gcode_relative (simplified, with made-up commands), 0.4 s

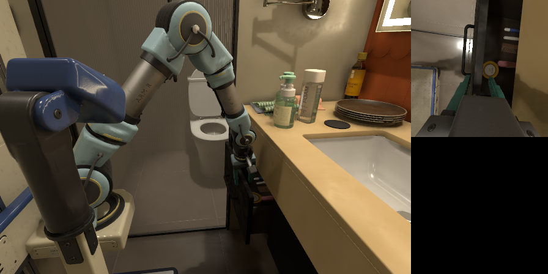R 398 -584 604, 25 -13 -96, -1 -99 13, 43. Camera -284 -369 1117, 90 -9 -42, -11 -99 -1

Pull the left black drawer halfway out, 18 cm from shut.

G91 G1 X0.0 Y0.0 Z0.0 A0.0 B0.0 C0.0 S12.6
